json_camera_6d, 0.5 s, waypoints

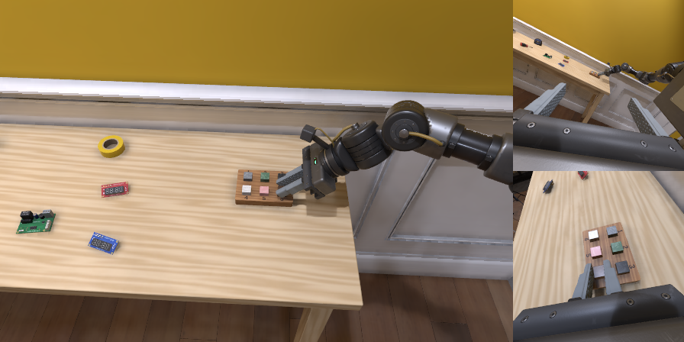R 59 36 798, -73 41 55, 5 -76 64, 19. L -27 523 88, 0 -72 70, 98 -15 -15, 110. Camera 672, 1 -64 -76
{"right": {"position": [0.059, 0.036, 0.798], "rotation": [-0.684, -0.498, -0.533, 0.053, -0.763, 0.644], "gripper": 0.019}, "left": {"position": [-0.027, 0.523, 0.088], "rotation": [-0.214, -0.680, -0.702, 0.977, -0.152, -0.151], "gripper": 0.110}}

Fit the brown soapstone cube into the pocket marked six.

{"right": {"position": [0.059, 0.038, 0.800], "rotation": [-0.690, -0.496, -0.527, 0.054, -0.761, 0.646], "gripper": 0.034}, "left": {"position": [-0.027, 0.523, 0.088], "rotation": [-0.214, -0.679, -0.702, 0.977, -0.152, -0.151], "gripper": 0.110}}
